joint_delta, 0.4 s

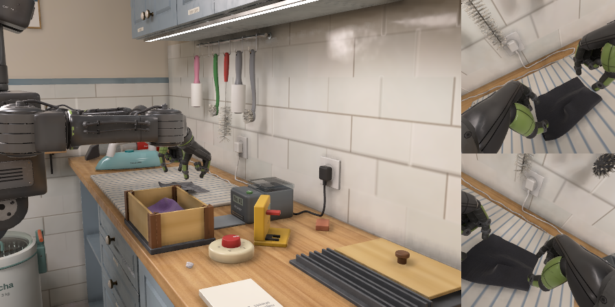R joints 88 6 -92 70 -121 64 -100, 608 79 77, -3 24 -97, 100 -5 -4, 24, tips 15 20 125, 15 74 125, 6 44 75, -10 40 67, -21 39 59. L joints 78 49 -76 88 71 -59 41, 596 219 78, -6 -24 -97, -100 7 5, 24, tips 15 -20 124, 15 -74 125, 6 -43 75, -10 -40 66, -21 -39 59. Torso joints 438. Base. Camera -101 -1233 406, 54 83 -17, 84 -55 -1

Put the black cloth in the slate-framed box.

R496495496495492496507494t500505499i500496500m500500500r500500499l500500501 L492503499506489511506497t500497499i500503500m500500500r500500501l500500500 B500500500
